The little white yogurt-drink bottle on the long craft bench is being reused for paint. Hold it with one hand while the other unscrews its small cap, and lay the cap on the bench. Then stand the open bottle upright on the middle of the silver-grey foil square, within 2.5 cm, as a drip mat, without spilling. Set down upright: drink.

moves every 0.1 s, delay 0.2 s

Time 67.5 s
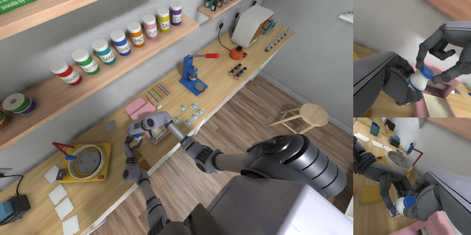C567 R442679297482598496402481491027t515524624i522566626m505567626r489540565l473538559e539646259 L439692296539542582586516451037t515481625i523429625m505430625r487433622l466426609e489649190

R499499501506465501500t502521494r500500497l500500498 L497500502497517499500
R500500501507463501500l500500498 L497500502496519499500
R500500501507462502500r500500497l500500498 L497500502496519499500
R500500500507462502500l500501498 L497500502496518499500
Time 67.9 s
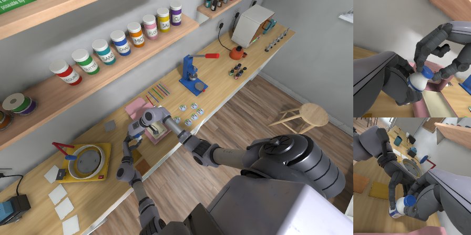C567 R442679297481598496413482455025t515526624i522566626m505566625r489540561l473538556e535643268 L439691296553544573576514436037t516481625i523429625m505430625r487433622l466426609e480649190

R500499501507462501500 L497500503497518499500
R499499500507462501500r500501498l500501498 L497500503497519500500
R499499500507461501500 L498500503496519500500
R500499500508461501500 L498500503496519500500
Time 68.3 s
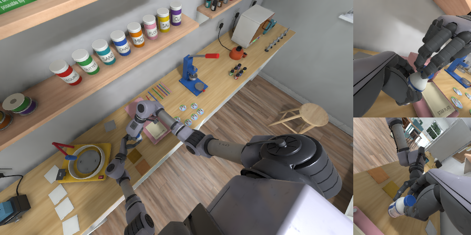C567 R442679298481598496450487414025t515526624i522566626m505566625r489540559l473539553e526636279 L438692297570547554557509418037t516481625i523429625m505430625r487433622l466426609e466646195

R500499501508462501500r500501499l500501499 L498500503496518499500
R499499501506468501500 L498500503497515500500
R500500500504476501500 L499500502497512500500t500477495i500511498r500503499l500501500
R501500500503486500500r500501499 L500502501498507500500
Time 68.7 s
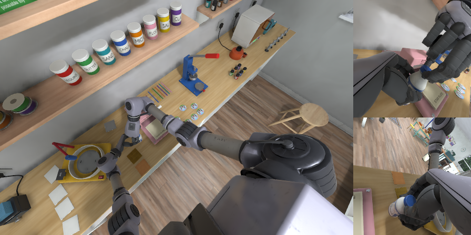C567 R442679298481598497503497400025t515526624i522566626m505566625r488541557l472539552e515626286 L438692297582548531533504406037t516481625i523429625m505430625r487433622l466426609e452639206

R500500499 L500503500
hold
hold
hold
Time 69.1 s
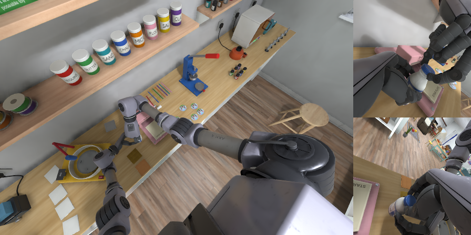C567 R442679298481598496526502403025t515526624i522566626m505566625r488542556l472540551e510621287 L438692297585548520522502403037t515481625i523429625m505430625r487433622l466426609e446633212

hold
R500498500
R501496501
R501494501 L499501500t503477494i500511497r500503499l500501500
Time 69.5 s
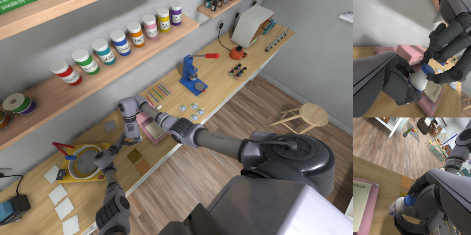C567 R442679298481598497526501403025t515526624i522566626m505566625r488543556l472540551e510621287 L438693297585549520523502403037t515481625i523429625m505430625r487433622l466426609e446633212

R502493500
R502492500
R502492500 L500501500
R501493500 L498502501501499500500
